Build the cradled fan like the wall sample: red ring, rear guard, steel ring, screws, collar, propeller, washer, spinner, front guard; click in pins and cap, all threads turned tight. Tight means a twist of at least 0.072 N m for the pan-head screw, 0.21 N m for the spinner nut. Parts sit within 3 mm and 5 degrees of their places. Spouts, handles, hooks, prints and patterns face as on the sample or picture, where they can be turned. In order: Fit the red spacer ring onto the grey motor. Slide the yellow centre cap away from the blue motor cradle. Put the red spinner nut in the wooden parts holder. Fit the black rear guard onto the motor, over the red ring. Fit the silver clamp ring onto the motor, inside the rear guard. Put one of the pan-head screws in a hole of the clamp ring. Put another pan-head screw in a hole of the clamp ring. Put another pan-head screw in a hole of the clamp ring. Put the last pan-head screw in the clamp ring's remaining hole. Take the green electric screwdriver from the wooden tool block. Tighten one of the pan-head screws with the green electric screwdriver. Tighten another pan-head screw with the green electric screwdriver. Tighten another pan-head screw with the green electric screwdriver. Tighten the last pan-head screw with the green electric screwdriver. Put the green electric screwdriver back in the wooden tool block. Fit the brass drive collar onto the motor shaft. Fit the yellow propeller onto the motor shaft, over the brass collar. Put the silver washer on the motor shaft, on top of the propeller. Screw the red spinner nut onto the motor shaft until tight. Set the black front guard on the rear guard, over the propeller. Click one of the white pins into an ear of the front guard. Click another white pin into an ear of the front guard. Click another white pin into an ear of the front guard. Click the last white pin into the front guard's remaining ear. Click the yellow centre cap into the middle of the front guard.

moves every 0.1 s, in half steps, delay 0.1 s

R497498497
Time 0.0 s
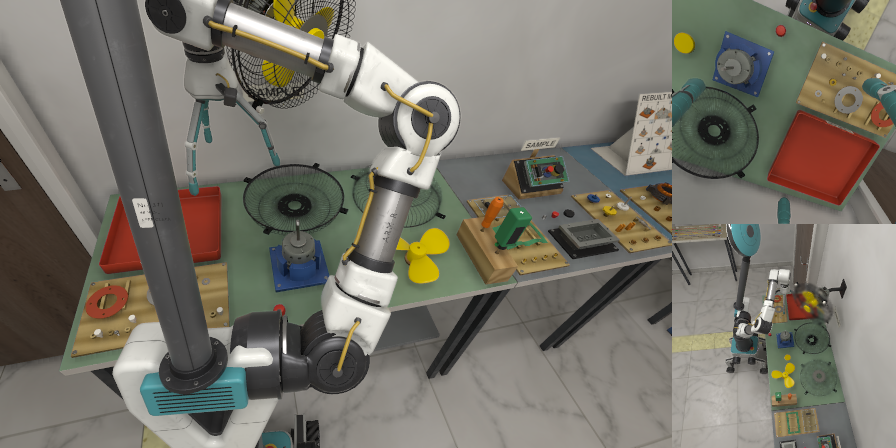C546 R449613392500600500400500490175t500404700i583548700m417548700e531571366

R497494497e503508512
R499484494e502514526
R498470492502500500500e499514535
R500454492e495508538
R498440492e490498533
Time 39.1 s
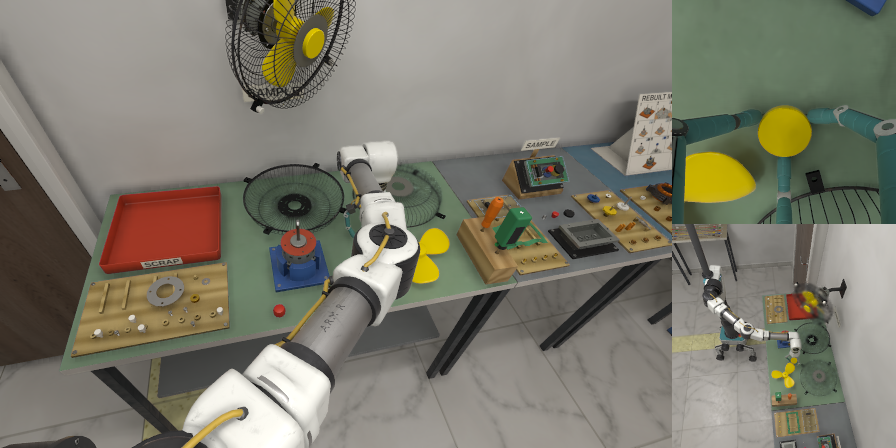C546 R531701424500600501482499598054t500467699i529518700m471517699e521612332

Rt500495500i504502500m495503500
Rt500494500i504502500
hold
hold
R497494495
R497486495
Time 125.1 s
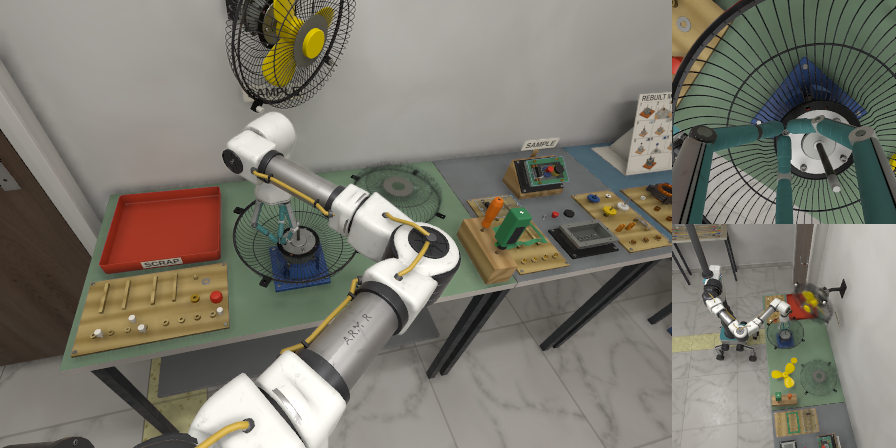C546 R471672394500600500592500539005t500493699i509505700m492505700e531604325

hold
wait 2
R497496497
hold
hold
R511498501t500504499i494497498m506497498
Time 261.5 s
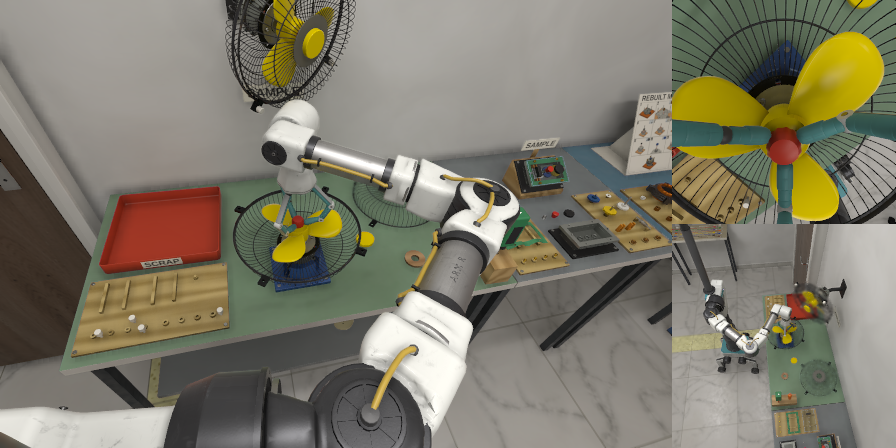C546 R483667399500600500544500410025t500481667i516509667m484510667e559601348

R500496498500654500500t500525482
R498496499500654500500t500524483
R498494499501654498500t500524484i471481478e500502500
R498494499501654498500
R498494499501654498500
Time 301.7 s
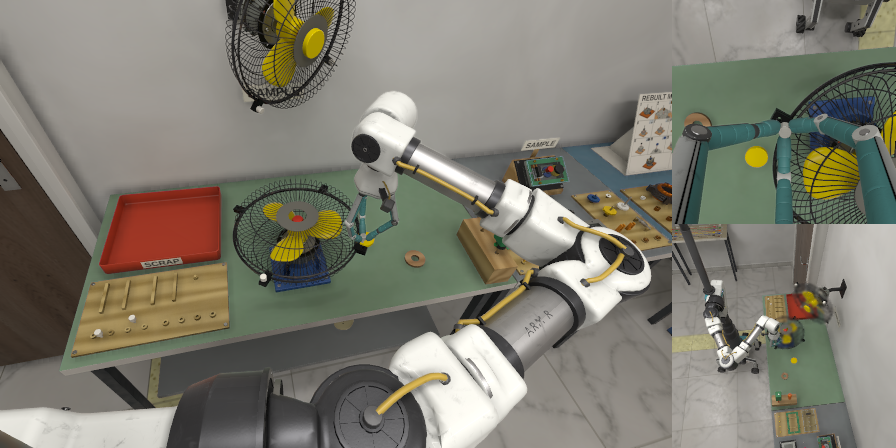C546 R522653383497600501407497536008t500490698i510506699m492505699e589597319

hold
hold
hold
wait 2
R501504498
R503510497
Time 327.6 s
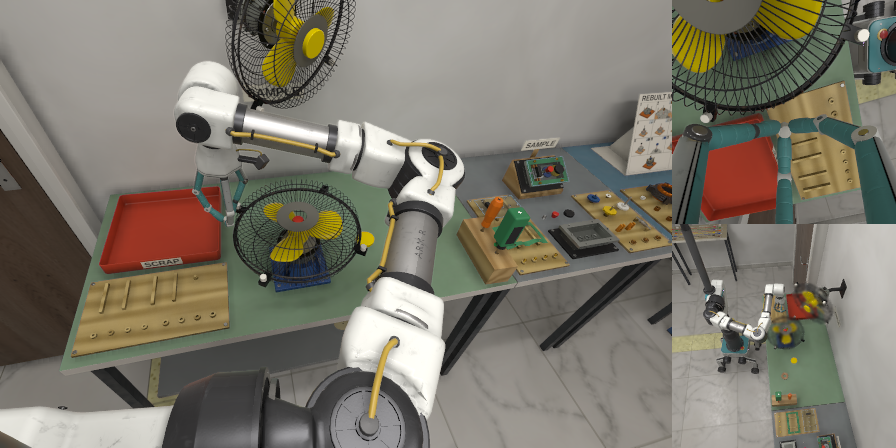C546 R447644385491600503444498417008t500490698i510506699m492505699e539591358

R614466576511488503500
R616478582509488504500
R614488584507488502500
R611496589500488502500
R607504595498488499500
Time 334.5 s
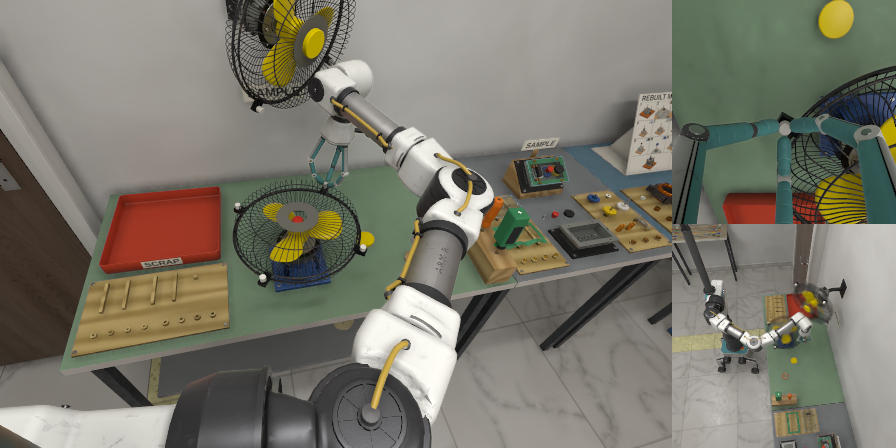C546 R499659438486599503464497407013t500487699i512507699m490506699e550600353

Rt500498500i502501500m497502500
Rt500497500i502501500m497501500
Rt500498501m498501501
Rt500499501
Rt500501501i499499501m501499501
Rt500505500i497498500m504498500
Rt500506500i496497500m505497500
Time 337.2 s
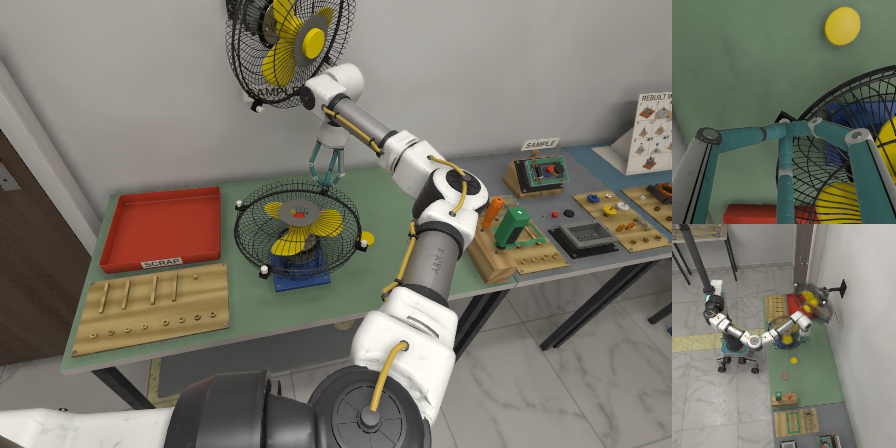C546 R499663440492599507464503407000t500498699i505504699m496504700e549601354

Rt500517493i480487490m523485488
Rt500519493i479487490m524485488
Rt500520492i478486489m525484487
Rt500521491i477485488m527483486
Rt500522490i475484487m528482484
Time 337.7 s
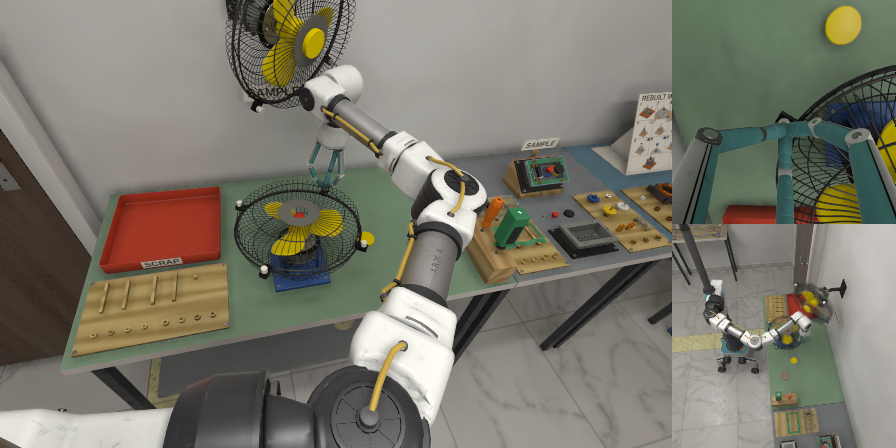C546 R499663440492599506464503407000t500497699i504504698m496504700e548601354

R503508495t500523490i474484486m529482484
R502500493t500524489i473483485m530481483
R502490491t500525489i472482485m532480482
R501480489t500526488i471482484m533480481
R501470487i469481483m534479480e507482496
R500464485t500528487i468480482m535478479
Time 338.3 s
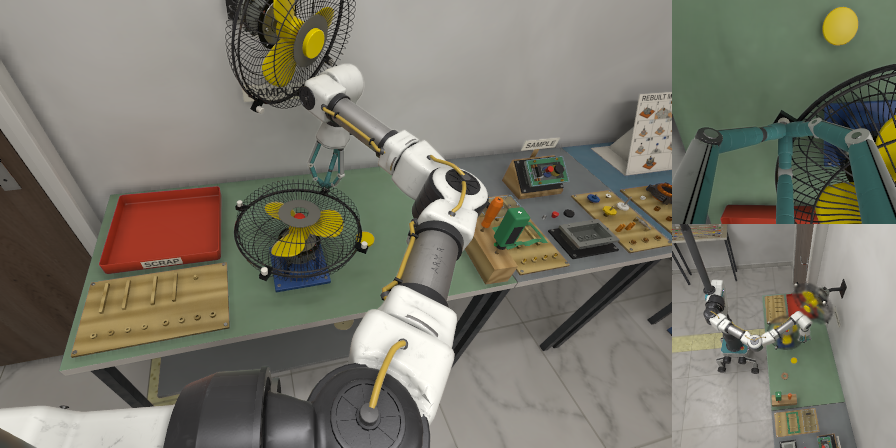C546 R499662439492600506464502407000t500498699i504504699m496504700e549601354

R499462488t500524489i473483485m530481483
R498462492i471482484m531480482
Rt500525488i470481483m532479481
R497482497t500526487i469481482m533479480
Rt500527487i468480481m535478479
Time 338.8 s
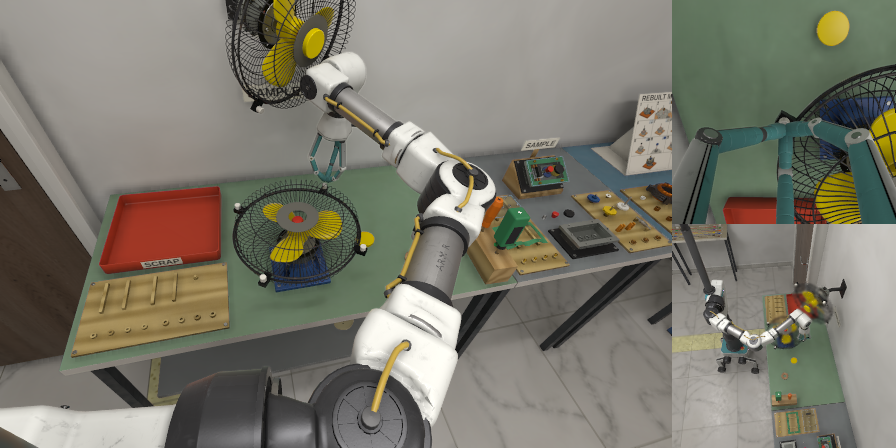C546 R500656438492600506464502407000t500498699i504504699m497504700e550597354

Rt500525488i470482483m532480481
Rt500516493i481488490m521486488
Rt500507497i491494496m511492495
R501496496500502498500t500502499i497498499m505496498
R521496486500514498500t500493500i505503500m497501499
R547498476497528497500t500476501i519511501m481511500
R570498466495540497500t500466501i528517501m471517500
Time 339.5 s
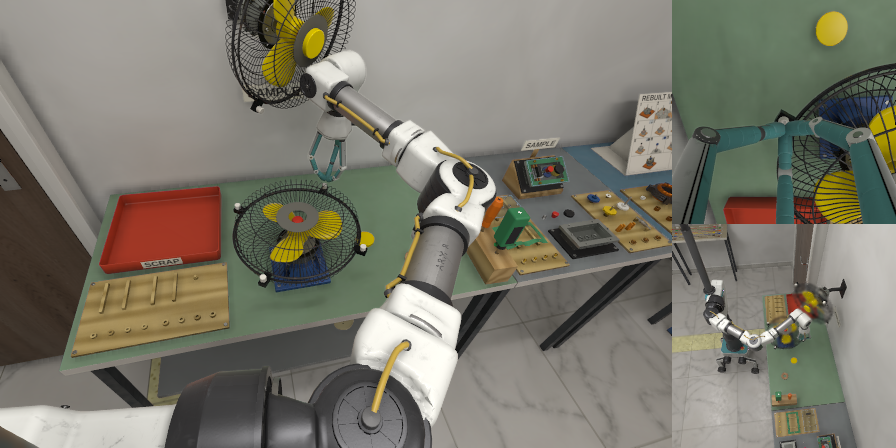C546 R500655438492600505464502407000t500496699i506504699m496504700e550597353

R583500460493546496500t500473500i523513500m475514500
R581504461493548496500t500488499
R577508462492548494500i503501500
R569516464492550494500m499500500
R564526467492548494500m500499500e536508472
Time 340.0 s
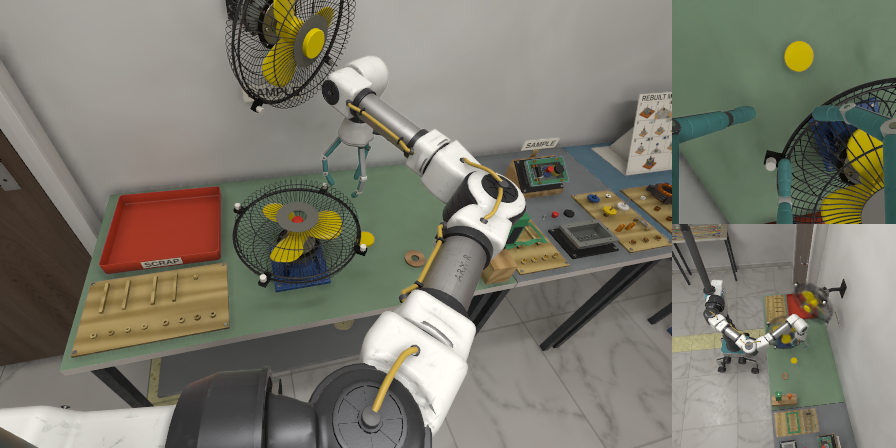C546 R515656431496600503437500422068t500459699i535521700m465521700e561598347

R562548468495540495500t500501500e538512472
R559568471497530497500i499499500m501499500e538526470
R547596476498518499500e530540474
R534614481e521548478
R517622487e509548487
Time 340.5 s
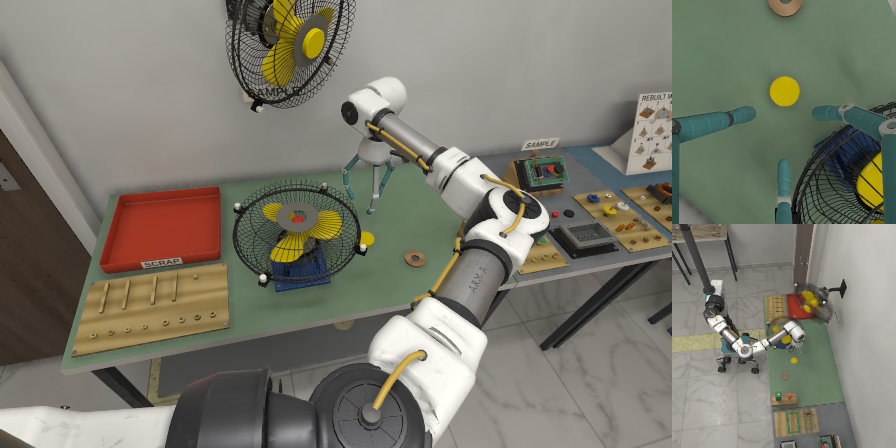C546 R528667425500600500419500441067t500460699i534520700m466520700e568601342

R508614492
R501596496
R499574496
R498546499
hold
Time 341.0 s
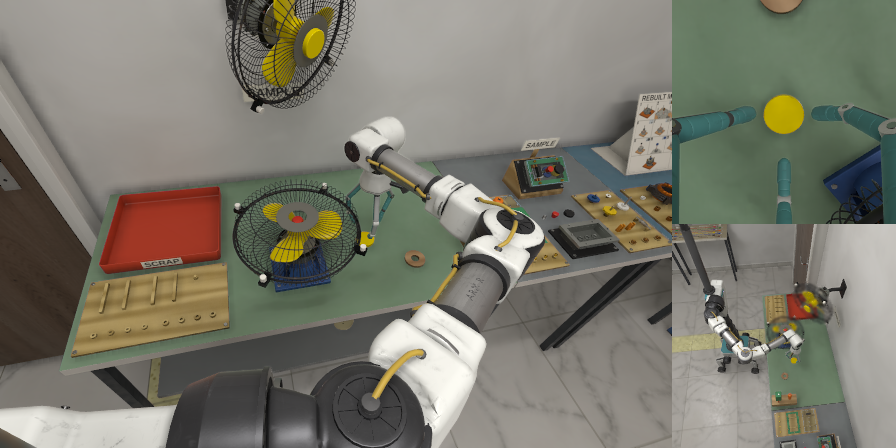C546 R531688424499600499419499442066t500460699i534520700m466520700e569609340

hold
R499500496
hold
hold
R500520498
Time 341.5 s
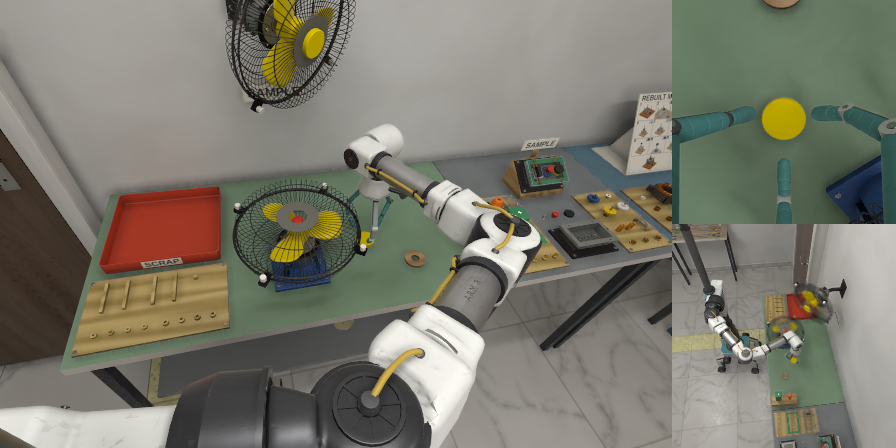C546 R531691424500600500419499442066t500460699i534520700m466520700e569611340

R500544498
R499556496
R497552497
R497534497
hold
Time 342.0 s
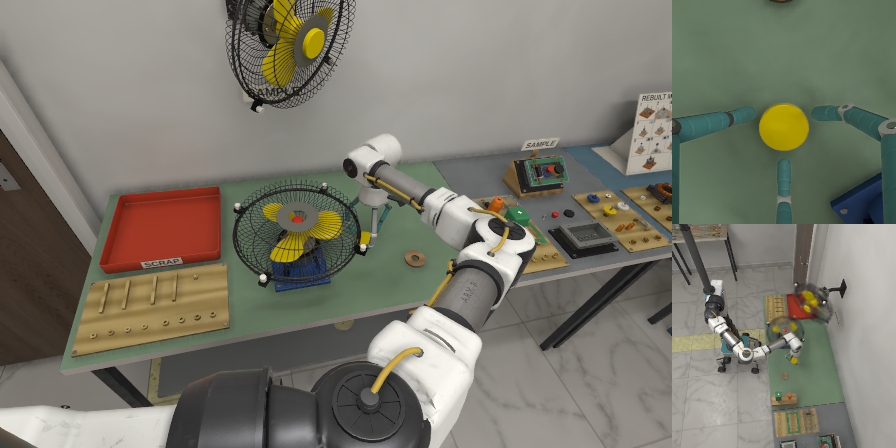C546 R531699423499600499419499442066t500460699i534520700m466520700e568614340

hold
hold
hold
Rt500502501i497498500m503498500
Rt500505501i495497500m505497500
Rt500505500
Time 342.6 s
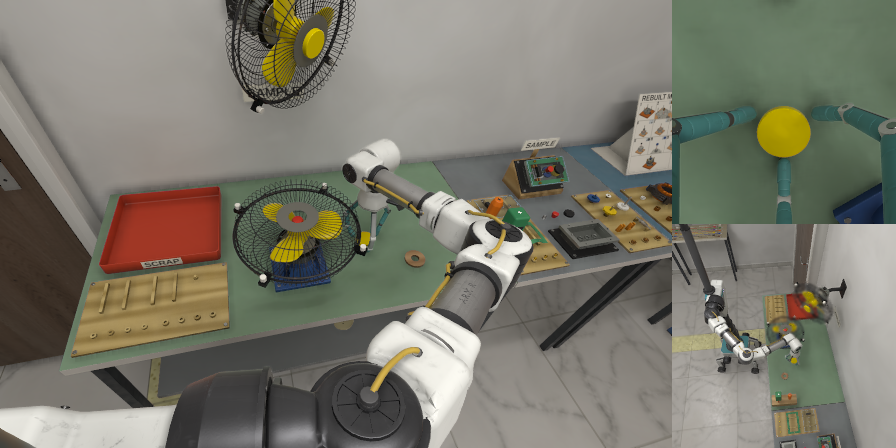C546 R531701423500600500419499442065t500461700i533519700m466520700e568615340

Rt500506500i495497500m505497500
Rt500506500i495497500m505497500
Rt500506500i495497500m505497500
Rt500505498i493496498m507496498
Rt500510497i486492496m513492496
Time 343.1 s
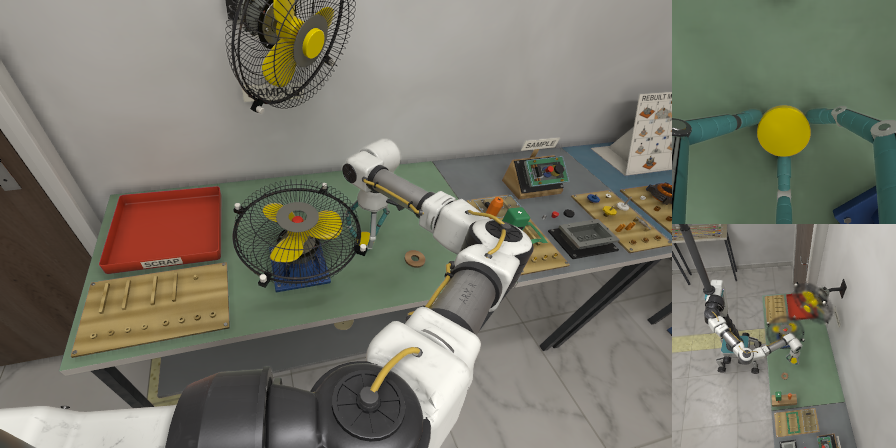C546 R531701423500600500419499442052t500468700i528517701m472517700e568615340

R500496498t500514496i481488494m519489494
R504482501
R509464504
R512434505
R509410504e507464502
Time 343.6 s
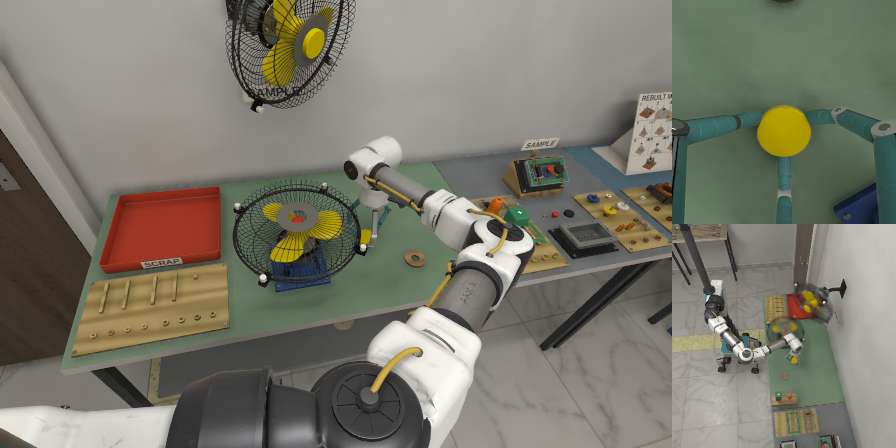C546 R532699424499600500419499442050t500469699i527516700m473516699e568614340

R506384500e509452504
R502366500e507446504
R500354498e503444505
R498348499e500440506
R497346497500500498500
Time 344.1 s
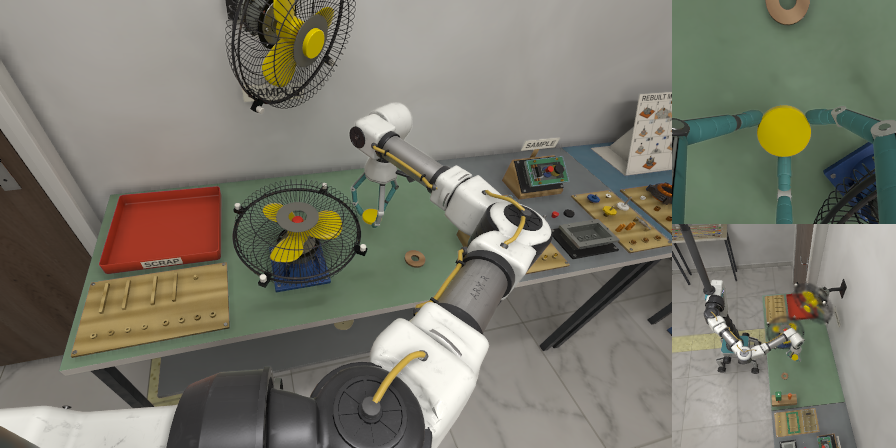C546 R533675425500600500419500442050t500469699i527516700m473516699e570606340

R494348493
R473358484
R447374472
R414412454
R390448441
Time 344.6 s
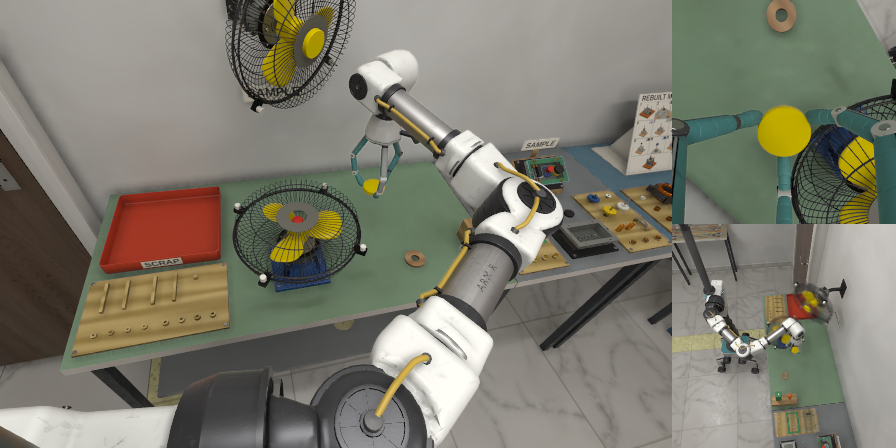C546 R528648422500600500419500442050t500469699i527516700m473516699e569595341

R375480431e485494512
R368498428e483498513
R366506427
R366512427
R376514433
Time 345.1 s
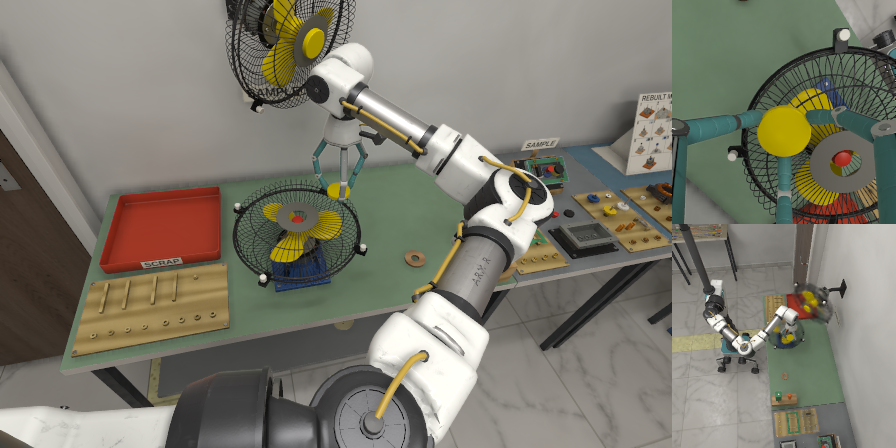C546 R507644411501600500419501442050t500469699i527516700m473516699e566592344

R387512438
R407508449
R428506459
R452502473
hold
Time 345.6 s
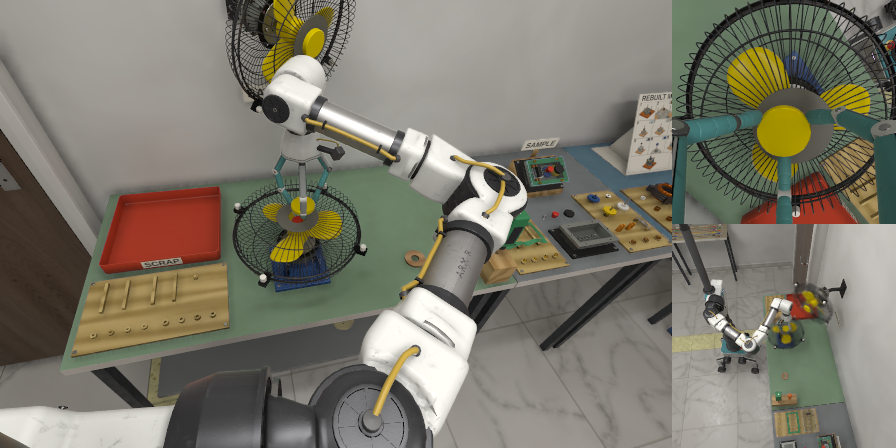C546 R486647400501600500419501442050t500469699i527516700m473516699e559594348

hold
hold
hold
R497508497e507500496
R499518496
R499522496
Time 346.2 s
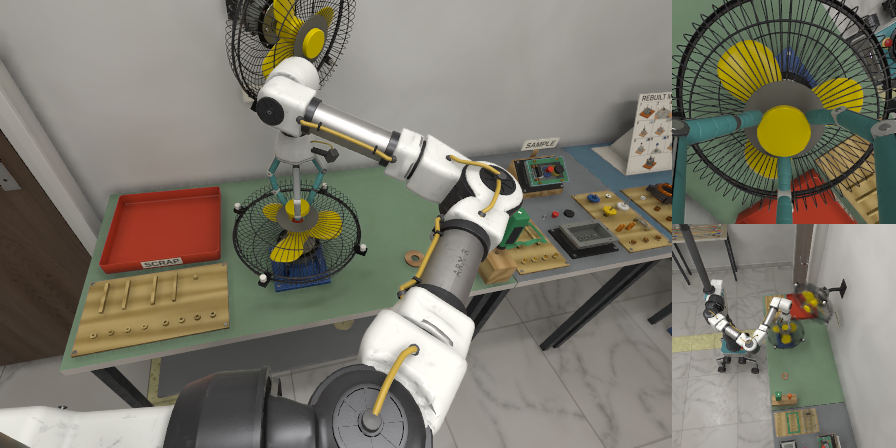C546 R483647398500600500419500442050t500469699i527516700m473516699e558594349

R500520498
R498516499
R497512497
hold
hold
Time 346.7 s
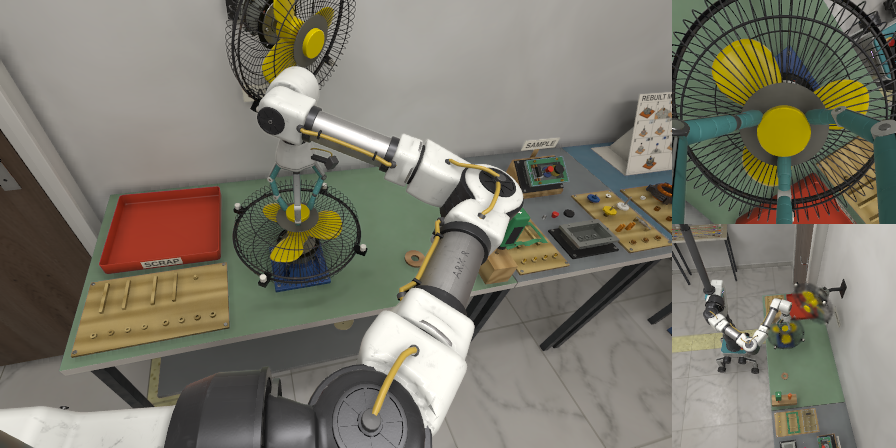C546 R483652398500600500419500442050t500469699i527516700m473516699e558595349

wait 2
Rt500507499i490494498m509494498
R500494498t500501500i500500501m500500501
R500482498t500499500i501500500m499501500
R500470498t500498500i501500500m499501500
R497470497t500498500i501501499m499501499
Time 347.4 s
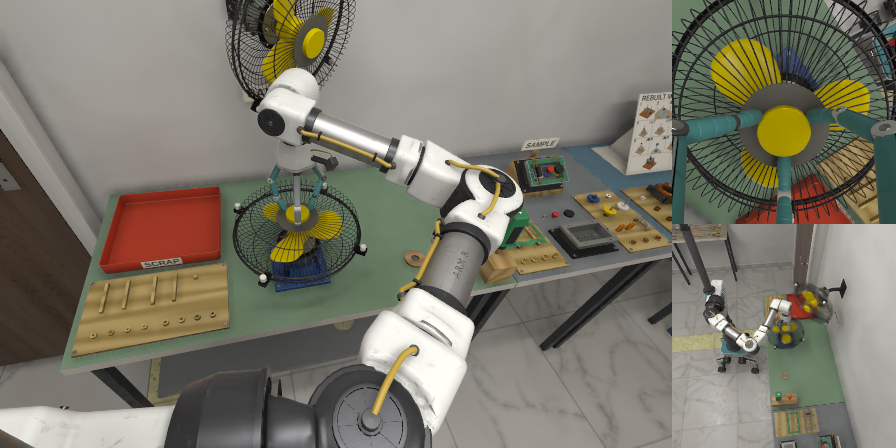C546 R483652398500600500419500442053t500468699i529517701m471517700e558595349

Rt500498500i502501500m498501500
Rt500497500i503502500m497501500
Ri503501500
hold
hold
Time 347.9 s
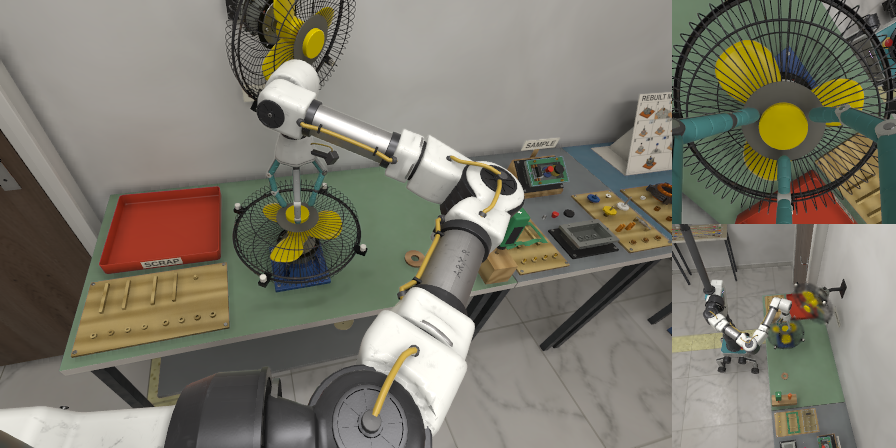C546 R483648398500600500419500442060t500464699i531519700m469518700e558594349

R498498499t500503500i496498499m503498499
R498500499t500508500i491495499m508495499
Rt500501500i498499500m502499500
R498502499t500513497i484491496m516491496
R500506498t500502500i498499500m501499500
R500508498t500503501i498499501m502499501
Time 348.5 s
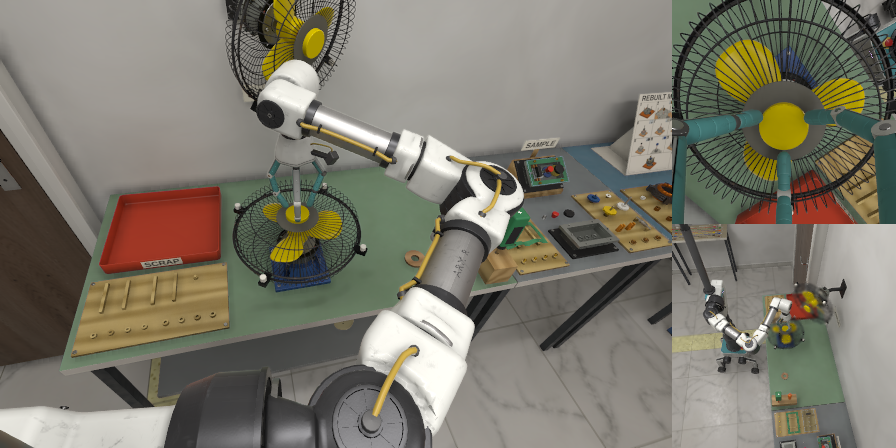C546 R483649398500600500419500442043t500471699i524514699m476514698e558594349

R499512496t500509499i489493498m511494498
R497512497t500526491i467481486m533481487
R497516497t500498501i503502501m497502501
R498516499
Rt500482506i517511506m483511506
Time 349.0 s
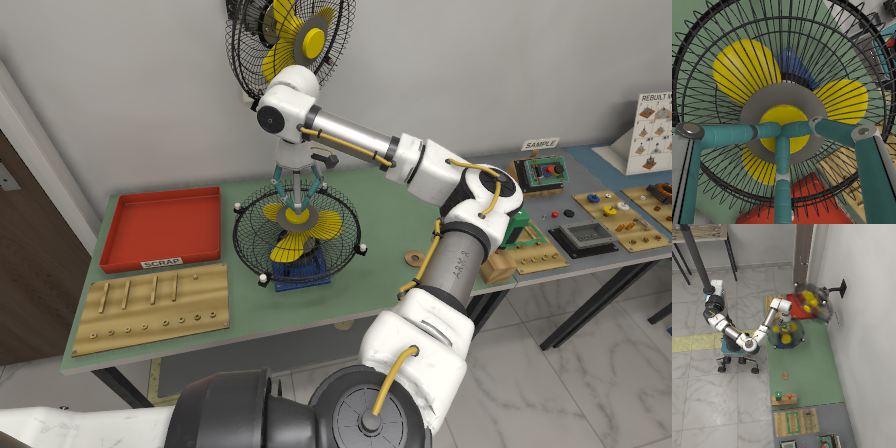C546 R483651398500600500419500442002t500490694i506502694m494502694e558595349

R500518498t500485504i513508504m487508504
Rt500486504i512508504m488507504
Rt500487503i512508504m488508504
Rt500487504i512508504m489507504
Rt500487503m489507503
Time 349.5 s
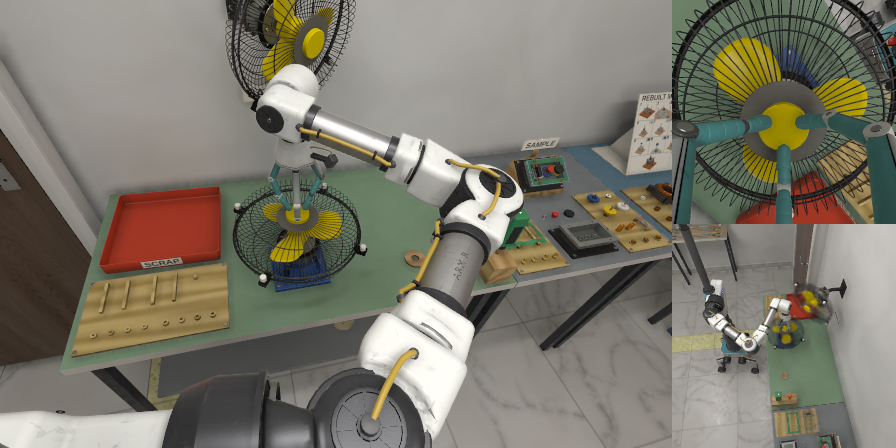C546 R482650398500600501419501442030t500478699i518510698m481511698e558595349

R501516498t500485503i513509503m487508503
R501500498t500479501i518512502m482511502
R501476496t500477500i524515502m482511501
R506442482500502500500t500490499i532518502m492504499e512464491
R514408466502504501500t500494499i515507499m494503499e526434479
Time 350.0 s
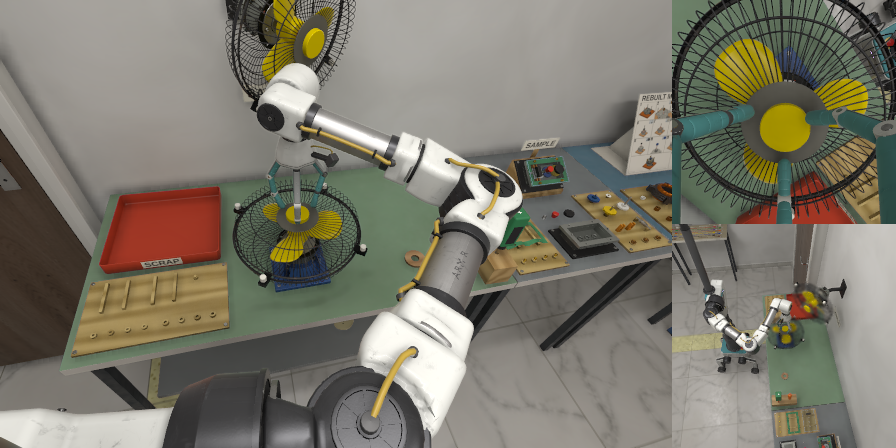C546 R483650398500600499419500442074t500454701i535522701m462522701e558595349

R526396442502508500500t500493499m492504499e541426467
R539398420500510500500t500488499i503501499m488507499e554422451
R548402405500512500500t500491500i503502500e565426438
R552402396500514500500e564434434
R553404394498514500500e563442430
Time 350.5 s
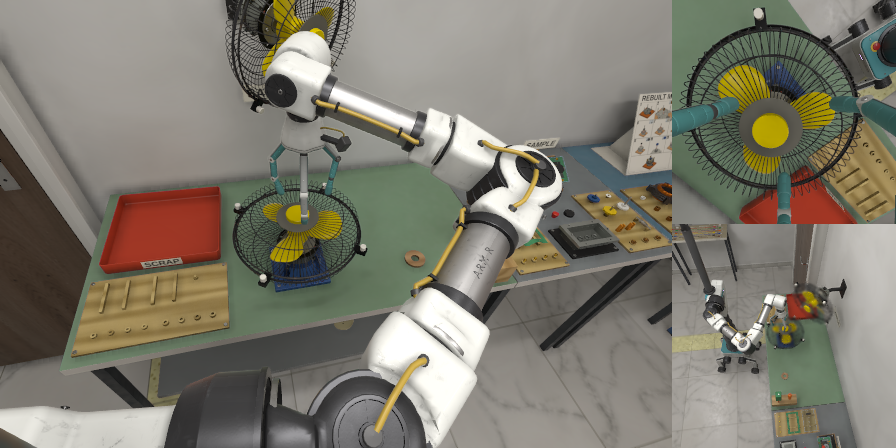C546 R489632388500600501416500446108t500440699i553530699m448530700e565581343

R551406394498514500500e559442425
R550412403498514500500e554448427
R543420411498512499500
R537434425498510499500
R526448442
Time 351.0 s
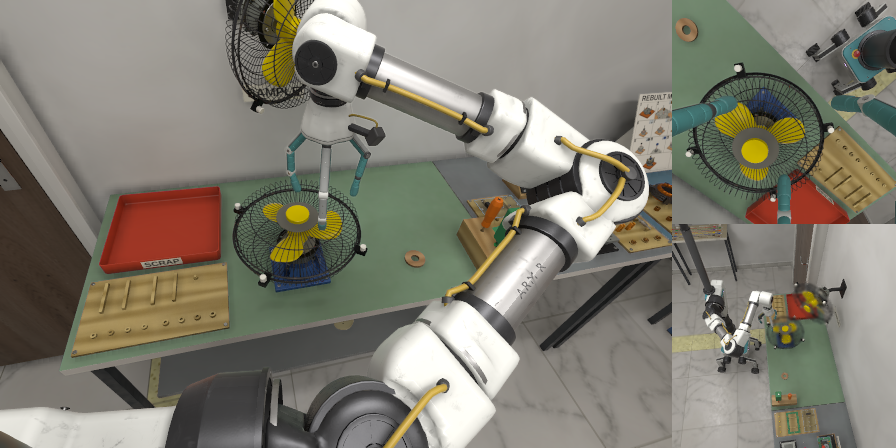C546 R499614368500600501411500454110t500439700i553531700m447531699e577570329

R515468463
R507482480
R502492491500502500500
R499496496
hold
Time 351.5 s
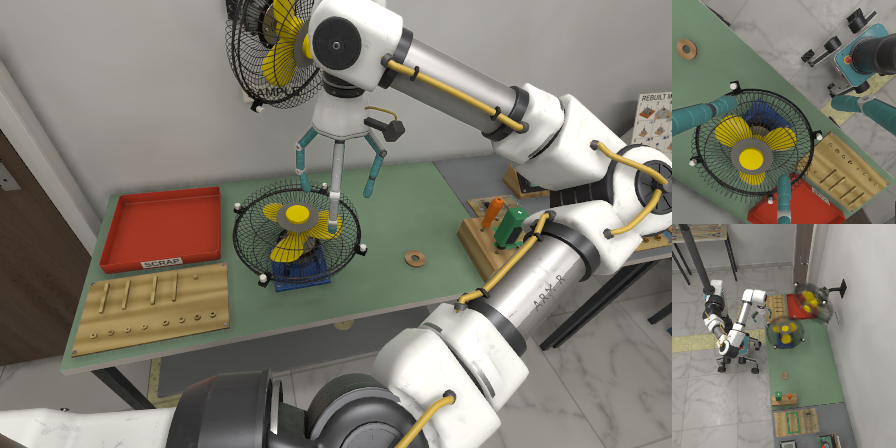C546 R503608361500600500410500457110t500439700i553531700m447531699e580568324

hold
hold
hold
hold
hold
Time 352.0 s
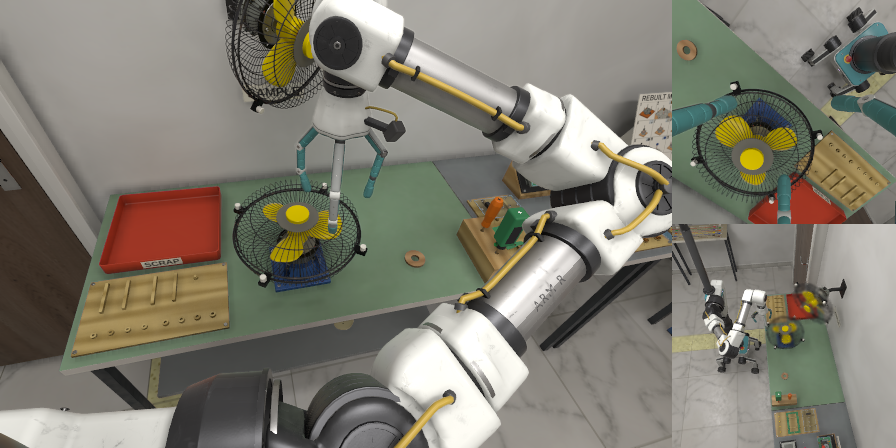C546 R503608361500600500409500457110t500439700i553531700m447531699e580568324

hold
hold
hold
hold
hold
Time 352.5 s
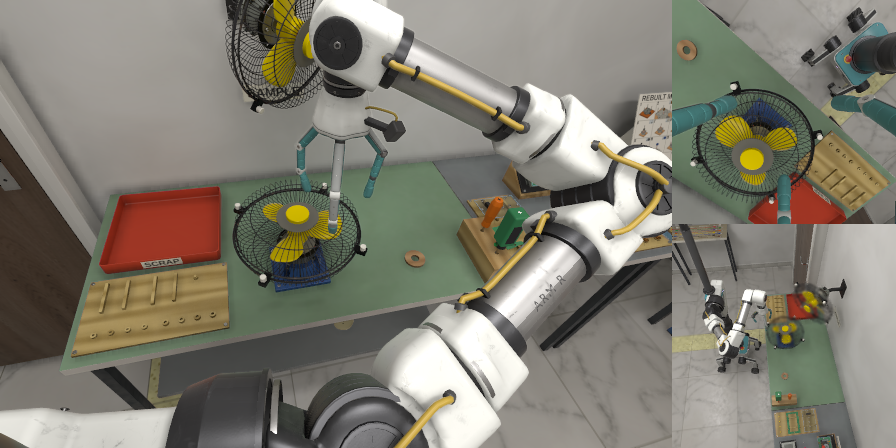C546 R503608361500600500410500457110t500439700i553531700m447531699e580568324

done
